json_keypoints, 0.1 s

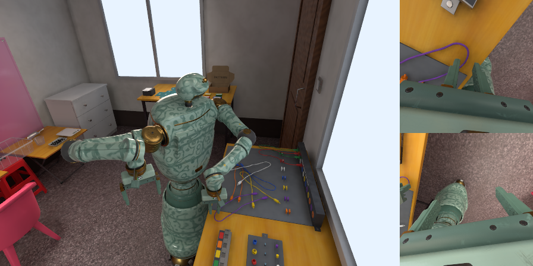R 298 -428 258, 0 1 -100, -36 -93 -1, 110. L 413 -156 36, -1 0 -100, -66 -75 0, 26. Base. Camera 903 -694 860, -63 61 -48, 71 70 -5
{"right": {"points": [298.2, -429.0, 378.3, 321.0, -367.3, 258.7, 274.3, -488.6, 257.9]}, "left": {"points": [414.0, -156.4, 155.6, 398.1, -173.2, 35.6, 428.6, -138.9, 35.6]}, "base": [0.0, 0.0, 0.000]}

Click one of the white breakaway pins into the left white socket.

{"right": {"points": [298.2, -428.2, 378.7, 321.0, -366.6, 259.1, 274.3, -488.0, 258.3]}, "left": {"points": [409.8, -118.8, 180.1, 391.9, -133.6, 60.2, 426.4, -103.3, 60.1]}}
